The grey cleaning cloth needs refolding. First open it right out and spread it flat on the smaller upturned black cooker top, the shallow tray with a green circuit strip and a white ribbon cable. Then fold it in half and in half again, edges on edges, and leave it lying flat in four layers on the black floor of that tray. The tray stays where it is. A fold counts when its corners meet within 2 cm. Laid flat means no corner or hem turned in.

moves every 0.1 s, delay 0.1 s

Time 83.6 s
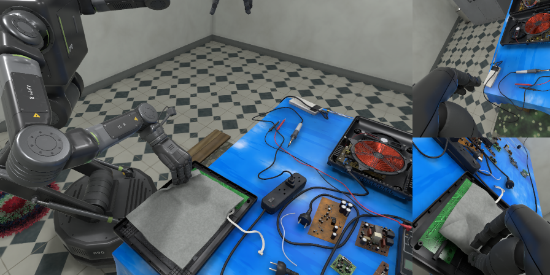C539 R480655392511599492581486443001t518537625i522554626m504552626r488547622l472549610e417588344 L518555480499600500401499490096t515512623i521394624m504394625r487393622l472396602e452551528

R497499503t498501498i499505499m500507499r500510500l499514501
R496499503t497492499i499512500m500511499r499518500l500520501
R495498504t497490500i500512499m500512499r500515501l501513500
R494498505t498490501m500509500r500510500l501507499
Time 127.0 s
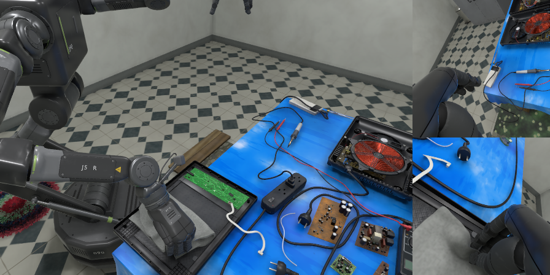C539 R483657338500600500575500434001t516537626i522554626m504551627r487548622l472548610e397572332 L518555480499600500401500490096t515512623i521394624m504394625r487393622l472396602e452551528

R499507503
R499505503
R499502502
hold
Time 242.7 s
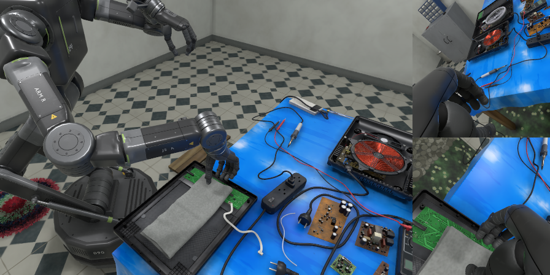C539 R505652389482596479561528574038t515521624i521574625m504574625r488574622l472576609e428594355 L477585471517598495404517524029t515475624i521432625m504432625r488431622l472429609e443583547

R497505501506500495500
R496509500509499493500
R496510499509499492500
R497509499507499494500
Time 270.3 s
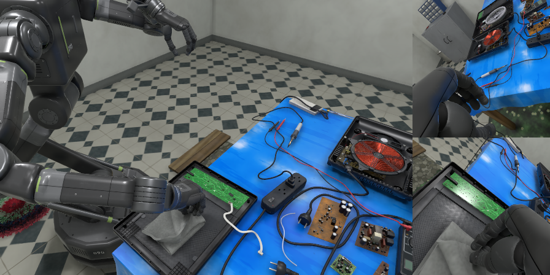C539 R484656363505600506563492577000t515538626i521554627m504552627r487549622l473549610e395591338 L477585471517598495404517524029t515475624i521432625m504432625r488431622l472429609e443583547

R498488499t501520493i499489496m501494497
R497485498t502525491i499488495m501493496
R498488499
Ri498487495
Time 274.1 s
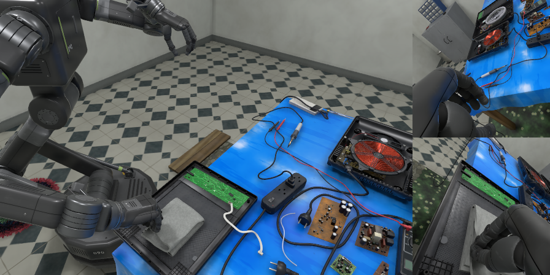C539 R459656352513598511574483565000t515543625i521551626m504551626r487547622l473549610e365587337 L477585471517598495404517524029t515475624i521432625m504432625r488431622l472429609e443583547

R499499501t502518493i499490496
R498499501500501500500t501511496i499496498m500499498r500505500l499504500
R497500500t501496499i500507500m500508499r500510500l499509501
R497500500t500485500i501514500m500511500r500521502l499517501
R496499499t500482500i500513500m500513500r500515501l500515500
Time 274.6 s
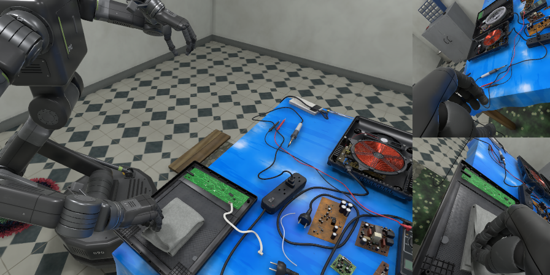C539 R459657352513598511575482564000t515543624i521554626m504555625r487554622l472555610e364587337 L477585471517598495404517524029t515475624i521432625m504432625r488431622l472429609e443583547

R495497499i500509500m500510500r500508499l501511499
R496494499499499501500t500495500m500505500r500502499l501504499
R498489499499498502500m500501500
R506481498497496503500r500501500e511483491
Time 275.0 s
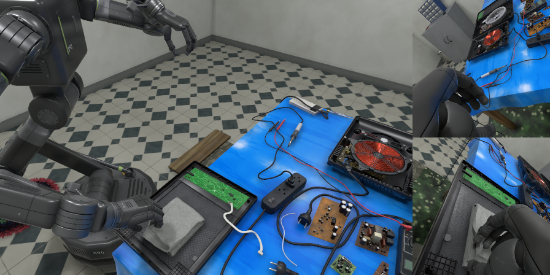C539 R457656352513599511574483565024t515527624i521565626m504566625r487566622l473568610e363587337 L477585471517598495404517524029t515475624i521432625m504432625r488431622l472429609e443583547

R514476496496494504500e521478488
R528473494494491506500e541470484
R535474492493490507500e553466485
R528481493494493505500
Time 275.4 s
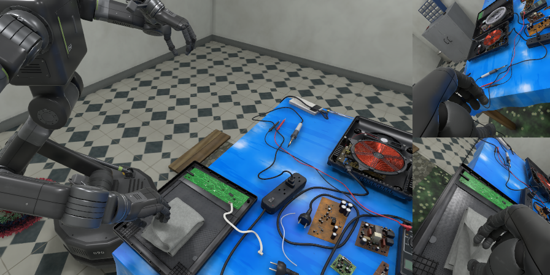C539 R461649350507599507570490570023t515527624i521566626m504566625r487566622l473568610e370580333 L477585471517598495404518524029t515475624i521432625m504432625r488431622l472429609e443583547

hold
R501498500
R498499501500500500500
R499499501
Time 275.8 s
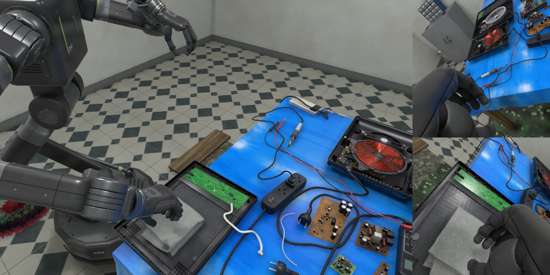C539 R468644348502600503566496575023t515527624i521566626m504566625r487566622l473568610e381573331 L477585471517598495404517524029t515475624i521432625m504432625r488431622l472429609e443583547

hold
hold
R499510500499499500500
R498521499499498501500
R497529498498497501500
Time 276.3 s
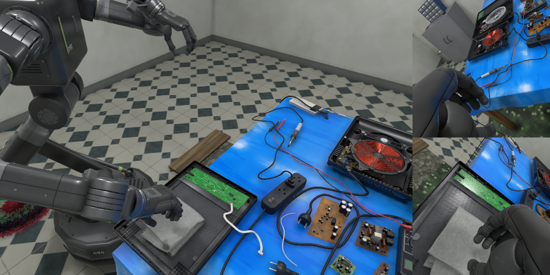C539 R468645348502600502566497575023t515527624i521566626m504566625r487566622l473568610e381572331 L477585471517598495404517524029t515475624i521432625m504432625r488431622l472429609e443583547

R498527498498497501500
R498520500e507507502
R499512500e503506502
R499506501e502504501
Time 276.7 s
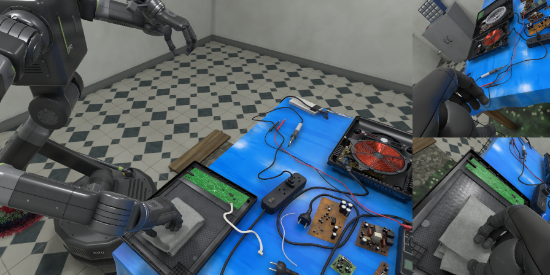C539 R468656347500600501563499578023t515527624i521566626m504566625r487566622l473568610e385574331 L477585471517598495404517524029t515475624i521432625m504432625r488431622l472429609e443583547

R499505501
hold
hold
hold
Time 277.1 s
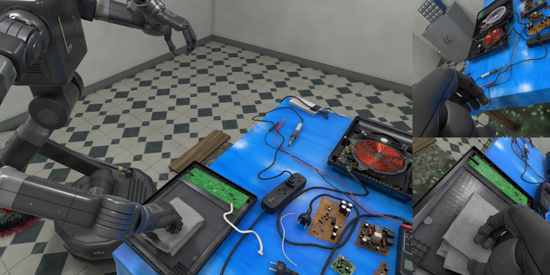C539 R467658347501600501563499578023t515527624i521565626m504566625r487566622l473568610e386576331 L477585471517598495404517524029t515475624i521432625m504432625r488431622l472429609e443583547

hold
hold
R499499501
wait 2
Rt500503500i500497500m500497500r500497500l500497500
Rt500505500i500495500m500495500r500495500l500495500
R500500502t500505500i500494500r500495500l500495500
R501499503t500505500i500494500m500495500r500495500l500494500
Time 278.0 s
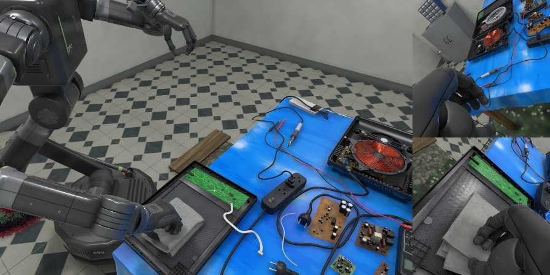C539 R467658347501600501563499578017t515530624i521562626m504562625r487563622l472564610e386576331 L477585471517598495404517524029t515475624i521432625m504432625r488431622l472429609e443583547

Rt500505500i500494500m500495500r500495500l500494500
R501498502t500505500i500494500m500495500r500495500l500494500
R501499502t500505500i500493500m500495500r500495500l500494500
R501498502t500505500i500493499m500495500r500495500l500494500
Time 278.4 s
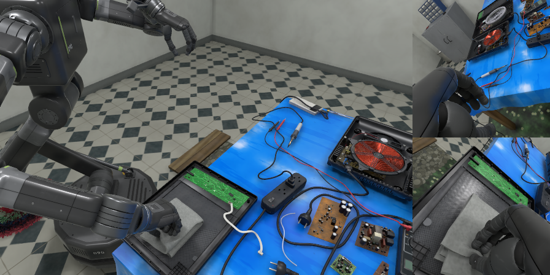C539 R468658348501600500563499578005t515536625i521556626m504557625r487557622l472557610e386576331 L477585471517598495404517524029t515475624i521432625m504432625r488431622l472429609e443583547

R500498502t500505500i500492499m500495500r500494500l500494500
R500498502t500507500m500494500r500494500l500494499
R500498502t500509499i499494498m500494499r500494500
R501497502t500506498i499496499m500498499
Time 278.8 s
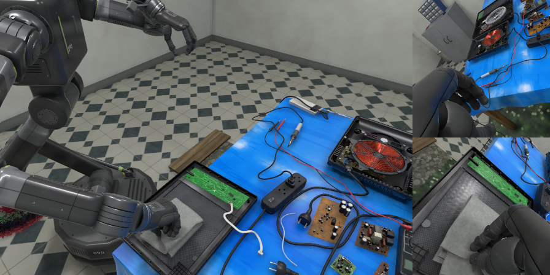C539 R468658348501600500563499578000t514537626i522551626m504552626r487550622l472550609e386576331 L477585471517598495404517524029t515475624i521432625m504432625r488431622l472429609e443583547

R500494502t501514495i499493497m501496497
R501491502t502521493i499490496m501494497
R501486503t503525491i498487495m501493497
R503483504
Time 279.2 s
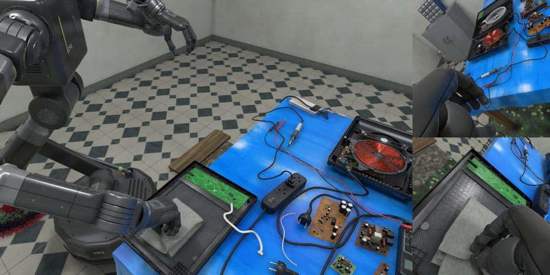C539 R469656349501600500563499578000t514538626i522550626m504552626r487547622l472549609e386575331 L477585471517598495404517524029t515475624i521432625m504432625r488431622l472429609e443583547

R501487504
hold
hold
hold
